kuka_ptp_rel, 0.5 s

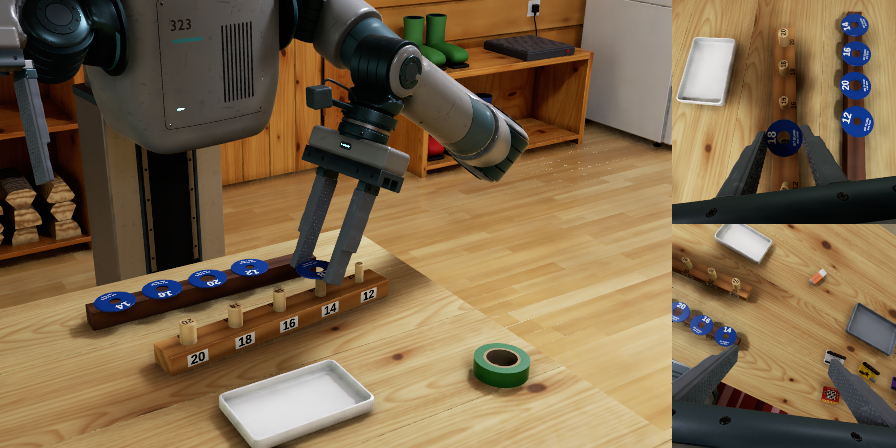R joints 42 99 -13 141 -83 88 35, 398 -451 204, 43 -6 -90, 19 -97 15, 128. L joints 66 9 -56 103 -109 96 -2, 559 -121 63, 5 -44 -89, -99 -11 0, 49. Torso joints 561. Camera 1315 -697 534, -72 57 -40, 62 78 1

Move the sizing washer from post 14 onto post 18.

R: PTP_REL {A1 -0.23, A2 -0.21, A3 0.43, A4 0.07, A5 0.00, A6 0.28, A7 0.16}
L: PTP_REL {A1 2.46, A2 -10.89, A3 -3.17, A4 -10.15, A5 -4.68, A6 -2.15, A7 2.42}
L: GRIP(38.6)
